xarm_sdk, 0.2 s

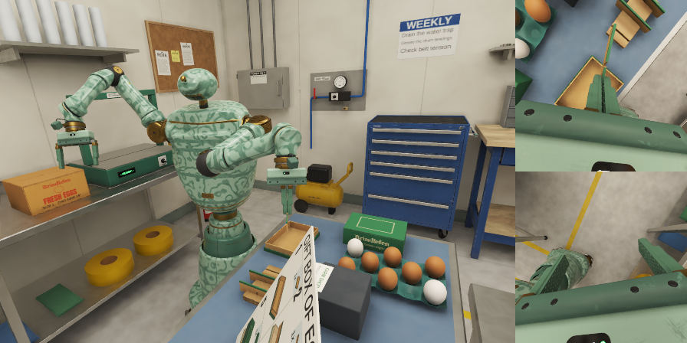R 436 -364 246, 29 15 -94, 43 -90 -1, 110. L 475 433 142, 32 6 -94, 18 -98 0, 2. Base. Camera 1186 586 501, -90 -30 -31, -30 95 -6
right.set_servo_cartesian([435.9, -364.5, 246.4, -179.3, -19.3, 25.1])
right.set_gripper_position(850)
left.set_servo_cartesian([474.6, 432.7, 142.1, -179.8, -19.2, 10.5])
left.set_gripper_position(15)
base.move(0.0, 0.0, 0.0)

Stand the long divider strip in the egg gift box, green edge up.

right.set_servo_cartesian([436.0, -364.2, 246.5, -179.3, -19.3, 25.1])
left.set_servo_cartesian([457.1, 436.5, 124.1, -180.0, -19.0, 1.2])
left.set_gripper_position(2)
base.move(0.1, -0.1, 0.0)
